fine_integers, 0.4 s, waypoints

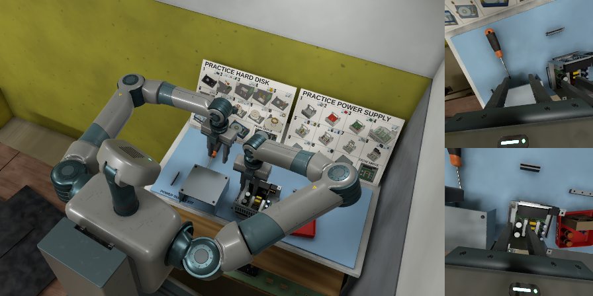R 506 -167 104, 0 1 -100, 13 -99 -1, 37. L 554 0 142, 0 0 -100, -1 -100 0, 55. Base. Camera -365 -507 1496, 55 29 -78, 51 -86 4
50610,-16687,10373,-31205,-2111,-78,3664,55415,-29,14185,31401,-106,45,5458,0,0,0

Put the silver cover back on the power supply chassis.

49461,-15237,14030,-30372,-7493,38,6264,51299,2679,13919,30527,-7338,57,7558,-6,0,-3
